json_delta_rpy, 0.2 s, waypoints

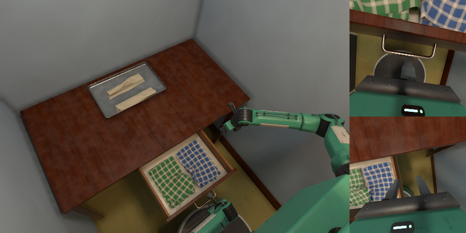R 548 -300 902, 25 0 -97, 0 -100 0, 49. L 258 -12 717, 27 -1 -96, 0 -100 1, 0. Base. Camera 308 338 1996, 36 -34 -87, -56 -82 9

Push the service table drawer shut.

{"right": {"position": {"x": -0.1, "y": -0.1, "z": -0.8}, "rotation": {"roll": 0.8, "pitch": 0.0, "yaw": -0.1}}, "left": {"position": {"x": 13.2, "y": 0.2, "z": 0.5}}, "base": {"forward": 0.2, "left": 0.2, "turn_left": 0.0}}
